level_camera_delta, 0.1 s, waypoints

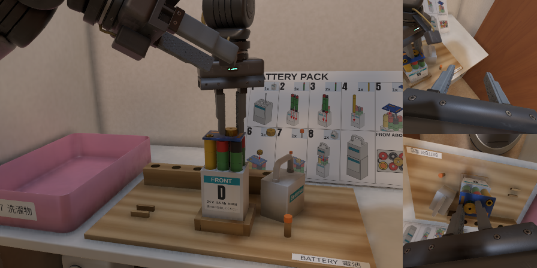R 48 168 638, 0 100 0, -99 0 -12, 23. L 14 29 449, 83 50 22, 37 -22 -90, 60. Camera 1178, -1 27 96, 100 4 0

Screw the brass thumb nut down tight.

R500500500500503500477 L500500499501501500500
